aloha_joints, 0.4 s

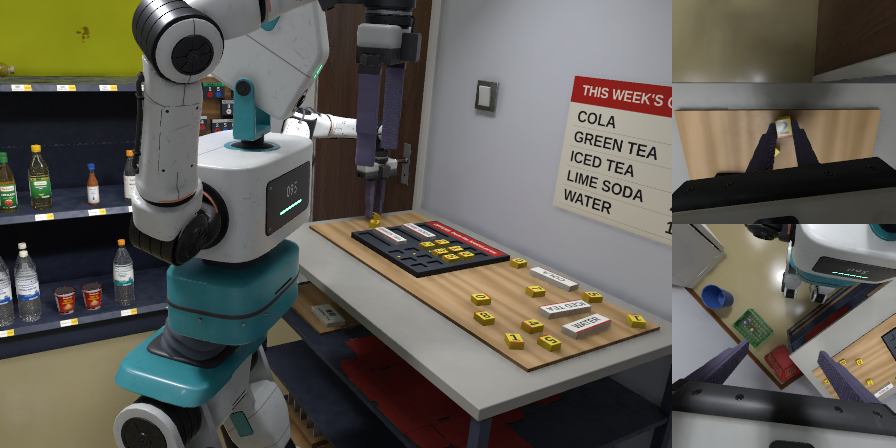R joints 164 23 -124 78 153 -110 46, 340 -153 424, 0 0 -100, 0 100 0, 128. L joints 69 114 -83 61 -77 83 93, 117 783 36, 0 0 -100, 56 83 0, 27. Torso joints 341. Base. Camera 536 -972 584, -28 91 -31, 95 31 5
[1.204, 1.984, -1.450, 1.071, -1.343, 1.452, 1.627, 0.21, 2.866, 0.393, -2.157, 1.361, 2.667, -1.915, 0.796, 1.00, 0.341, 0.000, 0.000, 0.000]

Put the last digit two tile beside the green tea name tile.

[1.218, 2.037, -1.330, 1.242, -1.402, 1.547, 1.555, 0.00, 2.866, 0.397, -2.158, 1.374, 2.666, -1.907, 0.799, 1.00, 0.344, 0.000, 0.000, 0.000]
